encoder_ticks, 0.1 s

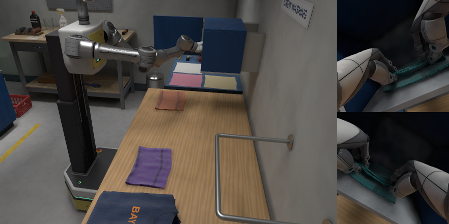R joints 84 6 -76 58 19 -58 88, 833 199 1152, 44 14 -89, 89 6 45, 1, tips 18 45 133, 25 65 136, 6 59 127, -11 53 126. L joints 34 21 -3 93 5 -42 23, 837 315 1158, 73 -9 -68, -68 -6 -73, 0, tips 17 -40 136, 26 -55 136, 8 -57 136, -11 -52 131. Torso joints 825. Base. Camera 802 -1524 1749, -13 85 -51, 99 15 1
3002,2111,1182,2704,2268,1383,3052,1,18,45,133,25,65,136,6,59,127,-11,53,126,2437,2283,2015,3112,2110,1567,2313,0,17,-40,136,26,-55,136,8,-57,136,-11,-52,131,825,0,0,2048

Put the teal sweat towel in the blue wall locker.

3004,2114,1185,2713,2269,1376,3051,39,14,18,134,24,77,134,7,80,138,-11,74,132,2437,2286,2015,3118,2114,1561,2313,5,16,-34,134,26,-68,136,7,-72,136,-11,-74,133,825,0,0,2048
